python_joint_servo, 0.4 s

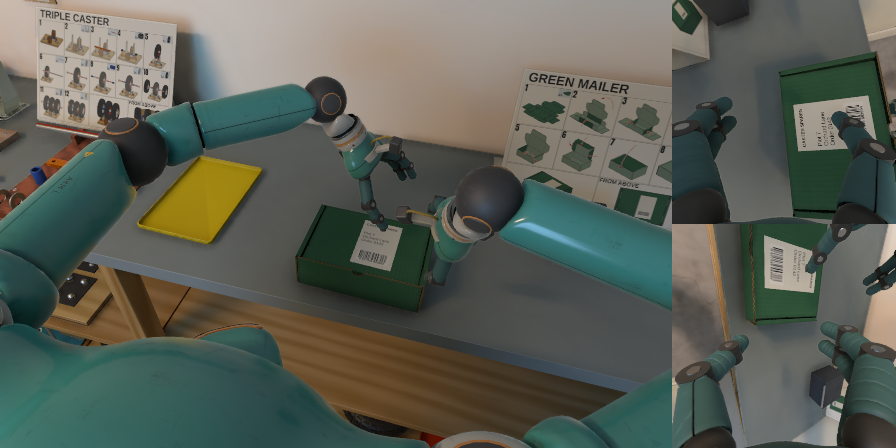R joints 83 76 -56 132 74 -76 72, 453 -173 1037, 49 17 -85, 86 7 51, 79, tips 0 -49 146, 12 48 147, -12 48 147. L joints 97 30 -69 63 104 -62 35, 593 -86 1005, 11 -56 -82, -96 16 -24, 109, tips 0 63 146, 12 -64 146, -12 -63 147. Torso joints 471. Base. Camera -73 -149 1551, 71 19 -68, 27 -96 2
right.servo_j([1.452, 1.333, -0.983, 2.309, 1.283, -1.332, 1.251])
right.gripper.move(0.079)
right.move_thumb(0.000, -0.049, 0.146)
right.move_index(0.012, 0.048, 0.147)
right.move_middle(-0.012, 0.048, 0.147)
left.servo_j([1.697, 0.523, -1.205, 1.096, 1.819, -1.084, 0.615])
left.gripper.move(0.109)
left.move_thumb(0.000, 0.063, 0.146)
left.move_index(0.012, -0.064, 0.146)
left.move_middle(-0.012, -0.063, 0.147)
torso.move(0.471)
base.move(0.000, 0.000, 0.000)

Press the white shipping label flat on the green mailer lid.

right.servo_j([1.453, 1.333, -0.983, 2.309, 1.284, -1.333, 1.251])
right.gripper.move(0.080)
left.servo_j([1.620, 0.730, -1.065, 1.209, 1.928, -1.148, 0.493])
left.gripper.move(0.110)
left.move_thumb(0.000, 0.064, 0.145)
left.move_middle(-0.012, -0.063, 0.146)
